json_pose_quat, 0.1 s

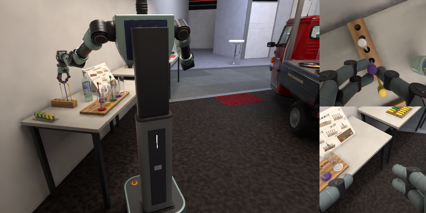R 580 -260 1298, 75 18 -64, 23 -97 0, 57, tips 0 -38 145, 12 37 146, -12 36 146. L 646 572 1030, 26 18 -95, 57 -82 1, 5, tips 0 13 145, 12 -13 147, -12 -6 146. Base. Camera -1095 251 1430, 89 -26 -38, -29 -96 -2
{"right": {"position": [0.580, -0.260, 1.298], "rotation": [0.049, -0.901, -0.103, -0.419], "gripper": 0.057, "thumb": [0.000, -0.038, 0.145], "index": [0.012, 0.037, 0.146], "middle": [-0.012, 0.036, 0.146]}, "left": {"position": [0.646, 0.572, 1.030], "rotation": [0.045, -0.942, -0.294, -0.154], "gripper": 0.005, "thumb": [0.000, 0.013, 0.145], "index": [0.012, -0.013, 0.147], "middle": [-0.012, -0.006, 0.146]}, "base": [0.000, 0.000, 0.000]}

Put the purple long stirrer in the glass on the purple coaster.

{"right": {"gripper": 0.058, "middle": [-0.012, 0.037, 0.146]}, "left": {"position": [0.646, 0.572, 1.054], "gripper": 0.000, "thumb": [0.000, 0.011, 0.145], "index": [0.012, -0.009, 0.146], "middle": [-0.012, -0.005, 0.146]}}
